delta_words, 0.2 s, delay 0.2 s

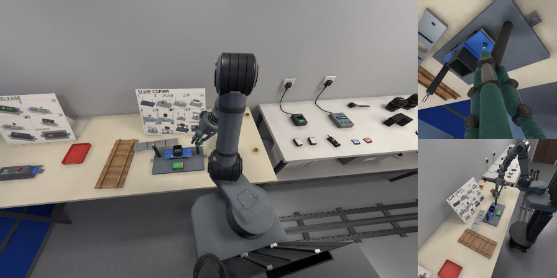R -71 629 441, -47 88 -2, 88 47 10, 22. Base. Head -13 54. Camera 760, 0 80 59, 100 0 0

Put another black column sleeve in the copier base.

R right 0 open 13 B500500500
